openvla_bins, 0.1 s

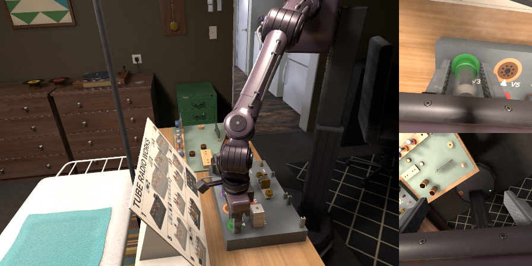R 70 -550 1094, 5 88 46, 37 -45 81, 110. L 96 243 681, 5 88 47, -12 -46 88, 42. Base. Camera 595, -5 -89 -46

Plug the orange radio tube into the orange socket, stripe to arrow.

128 128 128 128 128 128 255 128 128 127 128 128 128 98 128 128 128
